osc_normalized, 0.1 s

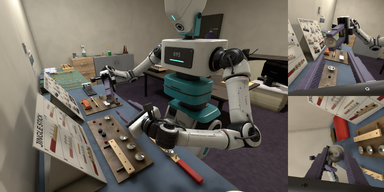R 513 -66 1002, 29 91 -29, -31 -19 -93, 42. L 487 34 987, 6 -100 -4, -93 -7 36, 59. Base. Camera 716 539 1283, -50 -76 -40, -83 56 -1

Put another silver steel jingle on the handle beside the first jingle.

[0.006, 0.015, 0.039, 0.081, 0.025, -0.029, 0.48, 0.045, -0.053, 0.045, -0.109, -0.001, -0.003, 0.08, 0.000, 0.000, 0.000]
